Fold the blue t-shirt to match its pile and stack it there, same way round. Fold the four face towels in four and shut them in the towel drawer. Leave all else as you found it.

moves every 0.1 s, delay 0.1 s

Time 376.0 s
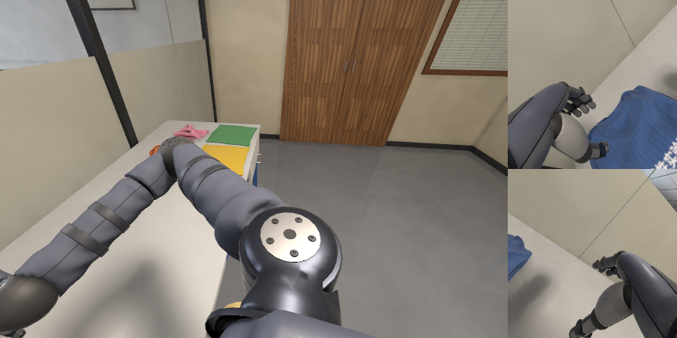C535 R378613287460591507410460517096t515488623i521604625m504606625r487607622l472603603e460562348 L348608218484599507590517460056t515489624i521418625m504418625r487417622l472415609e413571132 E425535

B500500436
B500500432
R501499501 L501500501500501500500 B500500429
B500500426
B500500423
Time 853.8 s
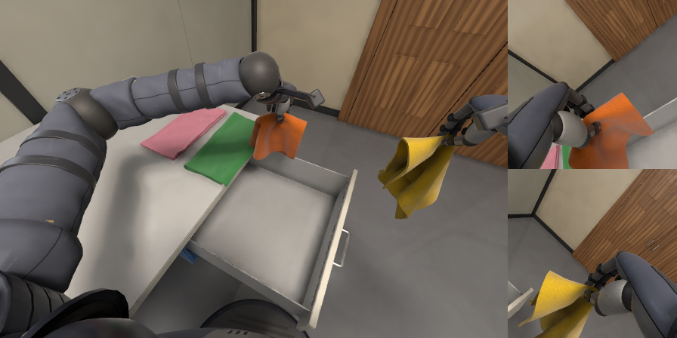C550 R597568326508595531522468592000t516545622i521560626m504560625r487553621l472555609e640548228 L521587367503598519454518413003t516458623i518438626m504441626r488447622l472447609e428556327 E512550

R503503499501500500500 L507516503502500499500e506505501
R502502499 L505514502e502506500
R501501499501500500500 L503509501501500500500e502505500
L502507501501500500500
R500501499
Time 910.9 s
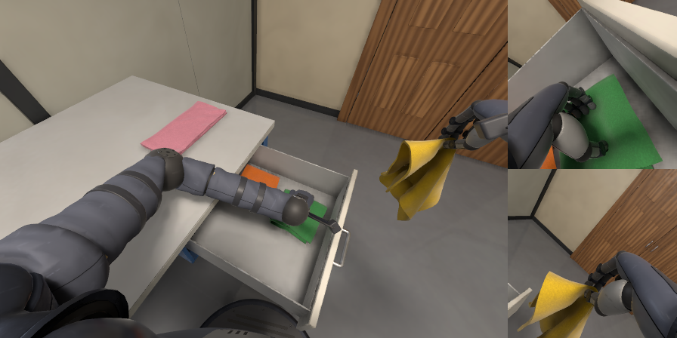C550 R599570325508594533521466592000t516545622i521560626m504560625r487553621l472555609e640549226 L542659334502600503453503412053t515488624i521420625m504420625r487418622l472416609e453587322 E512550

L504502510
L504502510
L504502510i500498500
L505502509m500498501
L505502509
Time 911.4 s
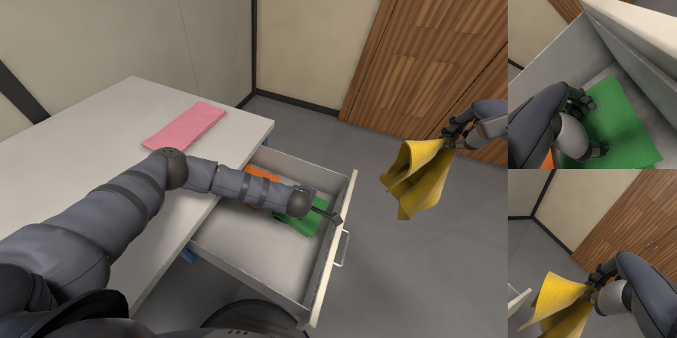C550 R598570326508594533521466592000t516545622i521560626m504560625r487553621l472555609e640549226 L545659338502600503453503412054t515488624i521420626m505419625r487418622l472416609e455587322 E512550

L504500509t500501500i500497500m499497501r500499500l500499500
L502491506
L501480502t500503500i500496499m499496500r500498500l500498500e499487506
L500473501m500498500e498483507
L500473500t500501500i500499500m500500499
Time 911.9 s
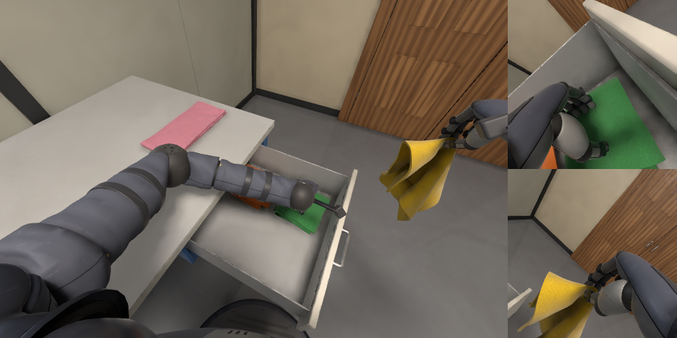C550 R598570325508594533521466592000t516545622i521560626m504560625r487553621l472555609e640549225 L547654341502600503453503412058t515489624i521417626m504416626r487417622l472415609e456584323 E512550

L500483500i500501500
Lm500501500
Li500501500
L500500500
hold
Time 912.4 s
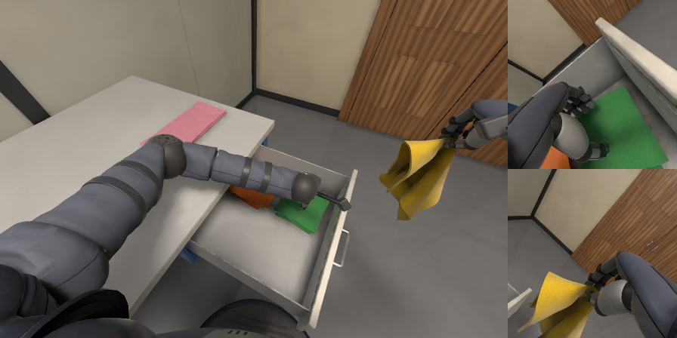C550 R598570325508594533521466592000t516545622i521560626m504560625r487553621l472555609e640549225 L546647342502600503453504412059t515490624i521416625m504416625r487416622l472414609e455580325 E512550

hold
hold
hold
L500494500
L500488500t500501500i500499500m500499500r500499500l500499500
L499481500
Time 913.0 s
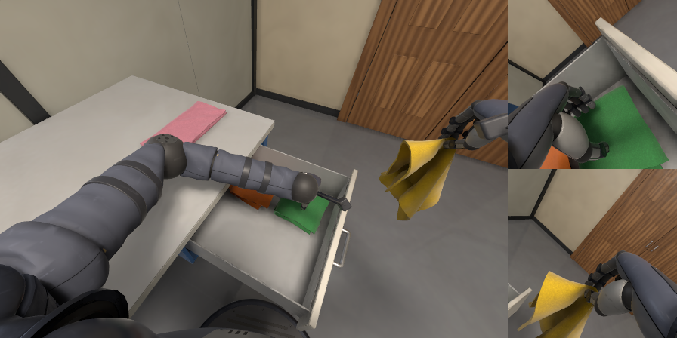C550 R598570325508594533521466592000t516545622i521560626m504560625r487553621l472555609e640549225 L547646341502600503453503412059t515490624i521416625m504416625r487416622l472414609e455580325 E512550

L497476501t500502500i500498500m500498500r500497500l500498500
L495469502e495481506
L494464503t500503500i500497500m500497500r500497500l501500500e492476507
L493463504l501500500
L491463505t500503500i500498500r500498500
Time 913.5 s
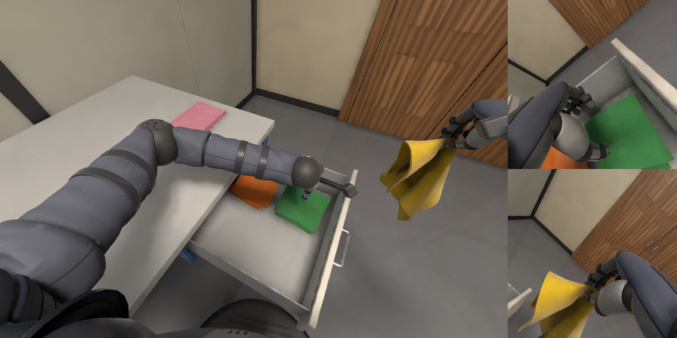C550 R598570325508594533521466592000t516545622i521560626m504560625r487553621l472555609e640549225 L545632342502600503453504412063t515492624i521414625m504414625r487413622l472412609e452571328 E512550

L488464506
L484465508i500499500m500499500l500499500
L482468510501500500500i500499500e481478502
L479470511t500501500i500498500m500498500r501498500l500499500
L476472512l500498499
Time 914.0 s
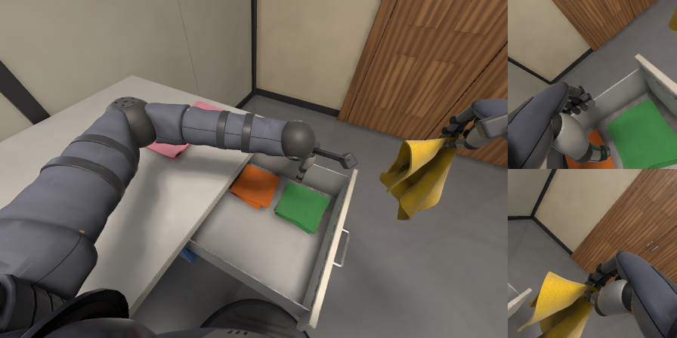C550 R598570325508594533521466592000t516545622i521560626m504560625r487553621l472555609e640549225 L537612346502600504453504412068t515495624i521412625m504412625r487411622l473411609e443560329 E512550

L474475513t500502500m500498500r500498500l500497499
L472480515500500500500i500499500
L470485517l500499500
L467490518501500500500
L466494518501500499500e469495491
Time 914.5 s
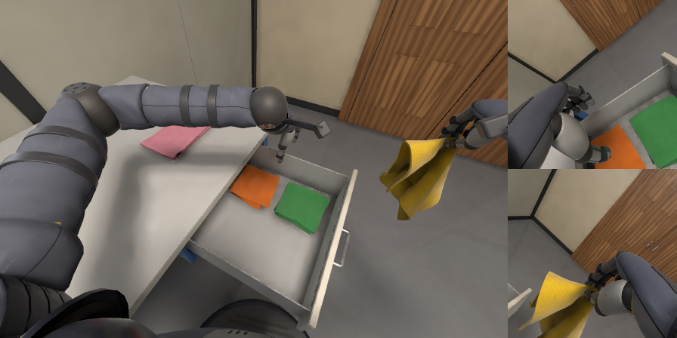C550 R598570325508594533521466592000t516545622i521560626m504560625r487553621l472555609e640549225 L523600354502600504453505412072t515497624i521410625m504410625r487409622l473408608e428554328 E512550

L466496518
L466496518501500500500
L467496518501500500500
L467497519
L466498519501500499500
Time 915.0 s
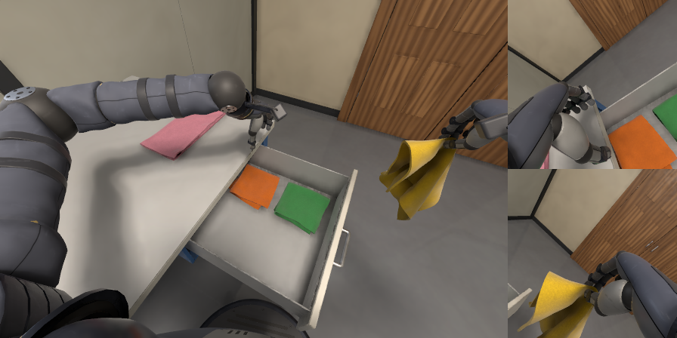C550 R598570325508594533521466592000t516545622i521560626m504560625r487553621l472555609e640549225 L504597364503600506453507412072t515497624i521410625m504410625r487409622l473408608e412553321 E512550

L466498519
L466498519e479497488
L467498519
L467499519
L466500519
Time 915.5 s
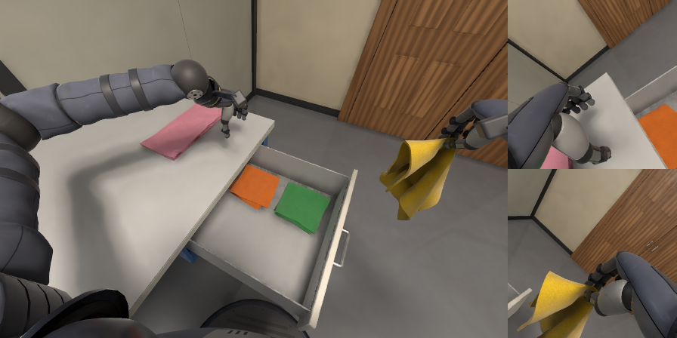C550 R598570325508594533521466592000t516545622i521560626m504560625r487553621l472555609e640549225 L486596375504600507453508412072t515497624i521410625m504410625r487409622l473408608e399553314 E512550

L466500519
L467501519
L467503519501499500500
L467505519e491501492
L467507518500500500500e493499494
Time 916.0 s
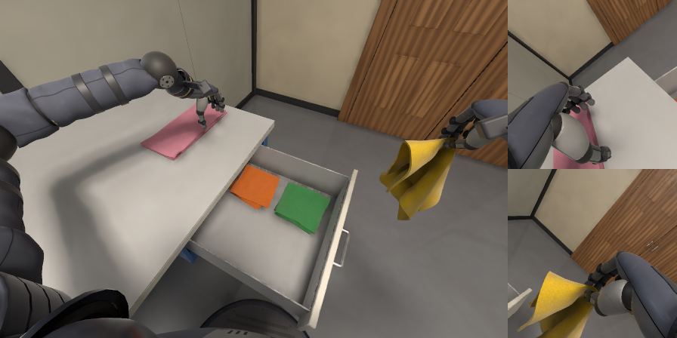C550 R598570325508594533521466592000t516545622i521560626m504560625r487553621l472555609e640549225 L467597385504600508453509412072t515497624i521410625m504410625r487409622l473408608e392554308 E512550

L467509518
L468511519
L469511518
L473510515
L478509513
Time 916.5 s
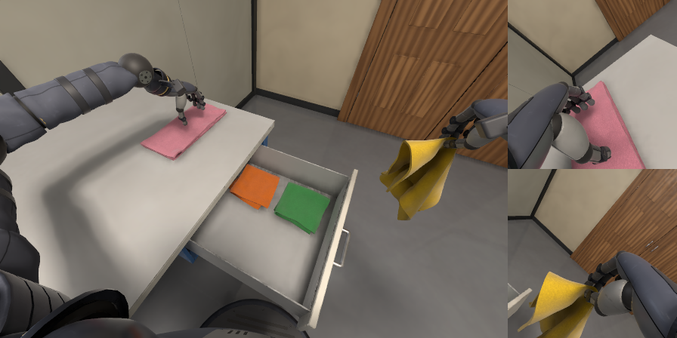C550 R598570325508594533521466592000t516545622i521560626m504560625r487553621l472555609e640549225 L450602396504600507453509412072t515497624i521410625m504410625r487409622l473408608e389555306 E512550

L484507510
L489505506
L494502503
hold
hold
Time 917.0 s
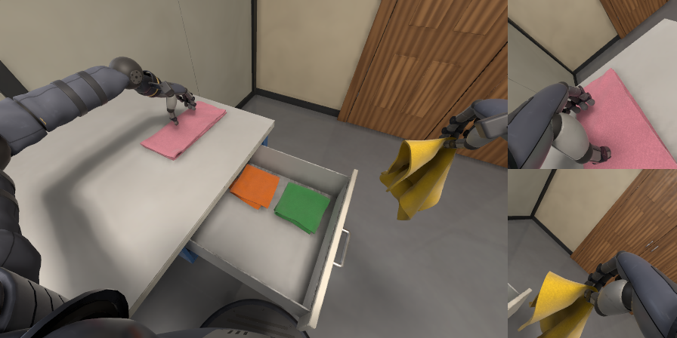C550 R598570325508594533521466592000t516545622i521560626m504560625r487553621l472555609e640549225 L441605400504600508453509412072t515497624i521410625m504410625r487409622l473408608e390557306 E512550

hold
hold
L500504500
L499507499
L499509499499500501500
L499509499498500501500
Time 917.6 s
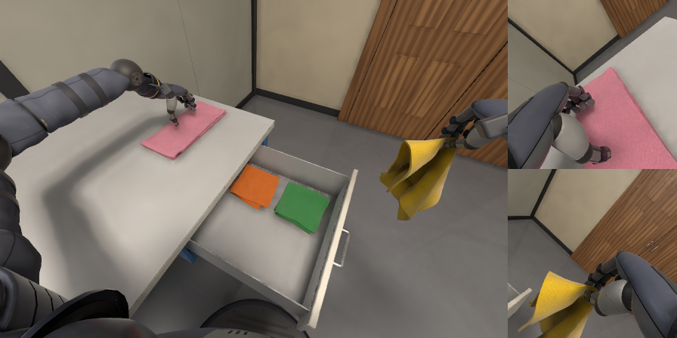C550 R598570325508594533521466592000t516545622i521560626m504560625r487553621l472555609e640549225 L441607400504600508453509412072t515497624i521410625m504410625r487409622l473408608e389558306 E512550

L500509500
L500508500
L500508500499500501500
L500507500
L500506500
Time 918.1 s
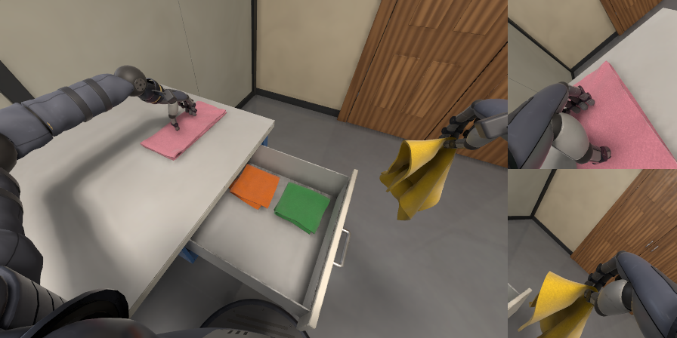C550 R598570325508594533521466592000t516545622i521560626m504560625r487553621l472555609e640549225 L441612400503600505453506412072t515497624i521410625m504410625r487409622l473408608e390559306 E512550

L500505500
L500504500
L500504500
L500504500
L500504500
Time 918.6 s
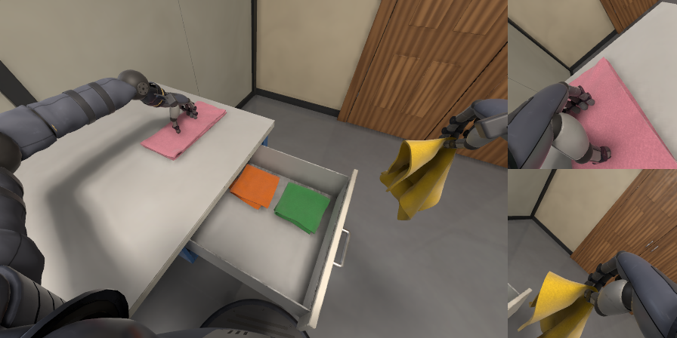C550 R598570325508594533521466592000t516545622i521560626m504560625r487553621l472555609e640549225 L441614400503600505453506412072t515497624i521410625m504410625r487409622l473408608e391560307 E512550

Le500498500
L500503500t500497500i500503500m500503500r500503500l500502501
Lt500492501i500504501m500502500r500506500l500505501
Lt501483500i500509501m500504500r500506500l500505501
Lt502471497i500514499m501507499r500504500l500504500
